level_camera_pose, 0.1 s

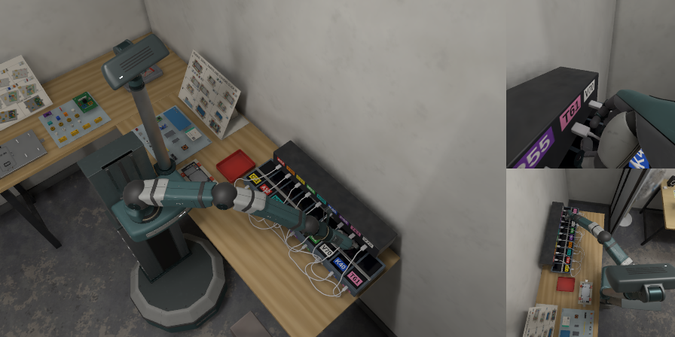R 355 1587 740, 47 77 43, 68 0 -74, 10, tips 17 29 107, 18 65 108, 6 44 74. Base. Camera 1703, -2 82 57, 100 3 0
R589897435547577543568500426010t500500500i500500500m500500500 B500500500

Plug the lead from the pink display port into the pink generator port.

R588897435547577543568500426004t500504500i500495500
